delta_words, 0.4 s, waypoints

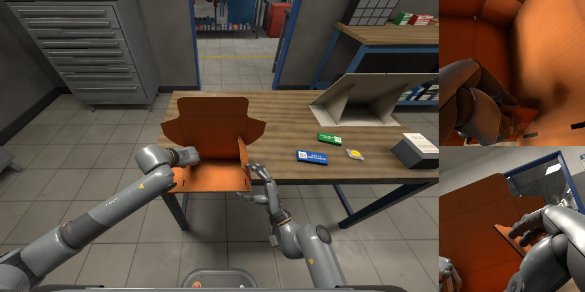R 85 494 282, -79 22 57, 35 -60 72, 85, tips 17 -4 123, 28 97 125, 6 98 124, -17 98 121. L -122 553 395, -18 88 44, -91 2 -41, 0, tips 14 -41 123, 24 -54 126, 6 -54 123, -14 -42 56. Base. Head 0 49. Camera 1391, 0 75 66, 100 0 0

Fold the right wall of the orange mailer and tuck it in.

R left 3 down 1 near 3 tipaway 0 close 2t500500500i500497500m500500500r500500500 L left 1 down 19 tipnear 1t509462478i498524488m500517490r500500500 B500500500
